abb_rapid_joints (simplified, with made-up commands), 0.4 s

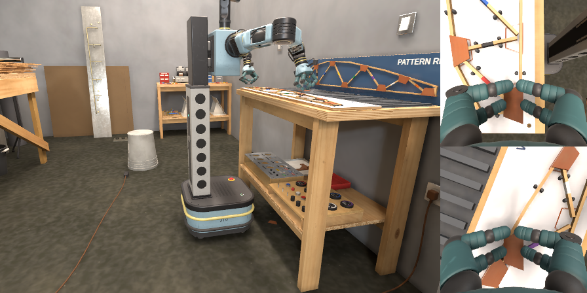R joints 114 74 -120 132 -110 95 36, 397 -343 892, 17 -39 -91, -93 -37 -2, 4, tips 19 -11 106, 19 9 105, -19 18 109, -19 -18 110. L joints 100 103 -104 137 -73 75 -148, 306 266 891, 0 -42 -91, -100 0 0, 2, tips 19 10 106, 19 -8 105, -19 -18 110, -19 18 110. Torso joints 622. Base. Camera -354 -1566 998, 23 93 -28, 97 -24 0
T_ROB_R: MoveAbsJ [114.3,73.6,-119.6,131.8,-109.9,94.7,35.8], v10, fine, tool0;
T_ROB_R: g_MoveTo 3.8;
T_ROB_R: Set_thumb [18.6,-11.4,106.2];
T_ROB_R: Set_index [18.6,8.7,105.4];
T_ROB_R: Set_middle [-18.6,18.0,109.5];
T_ROB_R: Set_ring [-18.6,-18.2,109.8];
T_ROB_L: MoveAbsJ [100.2,102.8,-103.7,137.3,-73.3,75.1,-148.1], v10, fine, tool0;
T_ROB_L: g_MoveTo 2.5;
T_ROB_L: Set_thumb [18.6,10.4,106.1];
T_ROB_L: Set_index [18.6,-8.2,105.0];
T_ROB_L: Set_middle [-18.6,-18.2,109.9];
T_ROB_L: Set_ring [-18.6,18.0,109.8];
Set_torso [622.3];
Set_base [0.0,0.0,0.0];

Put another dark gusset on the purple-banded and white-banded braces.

T_ROB_R: MoveAbsJ [114.6,96.4,-118.9,138.8,-114.3,105.2,38.5], v300, fine, tool0;
T_ROB_R: g_MoveTo 3.5;
T_ROB_R: Set_thumb [18.6,-11.7,106.8];
T_ROB_R: Set_index [18.6,8.8,105.0];
T_ROB_R: Set_middle [-18.6,9.8,105.1];
T_ROB_R: Set_ring [-18.6,-9.9,105.2];
T_ROB_L: MoveAbsJ [100.1,102.7,-103.7,137.2,-73.4,75.1,-148.0], v10, fine, tool0;
T_ROB_L: g_MoveTo 2.8;
T_ROB_L: Set_thumb [18.6,10.4,106.0];
T_ROB_L: Set_index [18.6,-8.1,104.9];
T_ROB_L: Set_middle [-18.6,-9.1,104.9];
T_ROB_L: Set_ring [-18.6,9.0,104.8];
Set_base [0.0,0.2,0.0];
